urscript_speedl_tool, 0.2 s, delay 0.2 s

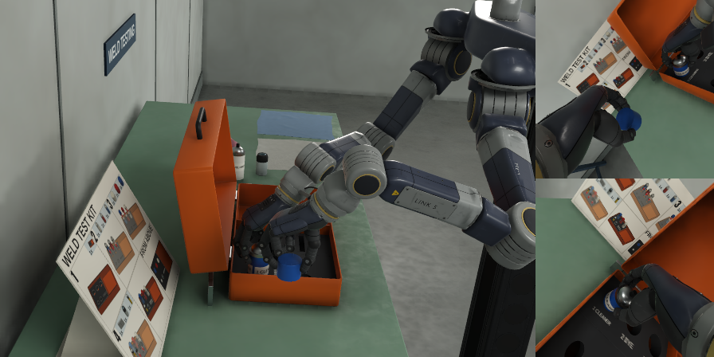R 32 747 1291, 0 100 0, -97 0 -26, 38, tips 14 19 124, 24 72 125, 7 72 125, -10 43 56, -22 42 51. L 83 625 1063, 0 100 0, 94 0 -34, 37, tips 15 -20 124, 24 -72 125, 6 -72 126, -10 -43 56, -22 -42 51. Base. Camera 837, 3 40 92, 100 -7 0

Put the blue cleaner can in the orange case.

speedl(in_tool([0.000, -0.002, 0.003, 0.00, 0.00, 0.00]), a=5) # right
rq_move(189) # right
set_thumb([-0.009, -0.124, 0.026]) # right
set_index([0.008, 0.064, 0.014]) # right
set_middle([0.002, 0.060, 0.020]) # right
set_ring([0.000, 0.000, 0.000]) # right
set_little([0.000, 0.000, 0.000]) # right
speedl(in_tool([-0.002, -0.001, -0.001, 0.00, 0.00, 0.00]), a=5) # left
rq_move(197) # left
set_thumb([0.000, 0.000, 0.000]) # left
set_index([0.000, 0.000, 0.000]) # left
set_middle([0.000, 0.000, 0.000]) # left
set_ring([0.000, 0.000, 0.000]) # left
set_little([0.000, 0.000, 0.000]) # left
set_base([0.000, 0.000, 0.00])
